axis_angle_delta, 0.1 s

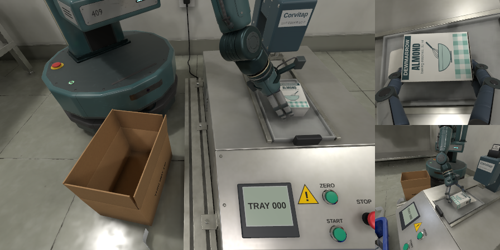R 638 213 253, 37 53 -76, 70 -69 -15, 93, tips 0 -55 122, 10 52 123, -10 52 124. Camera 778 -247 614, -52 42 -74, 67 74 -5

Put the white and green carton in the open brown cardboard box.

position: 0.0 0.0 0.0; thumb: 0.0 -0.2 0.0; index: 0.0 0.1 0.1; middle: 0.0 -0.4 0.0
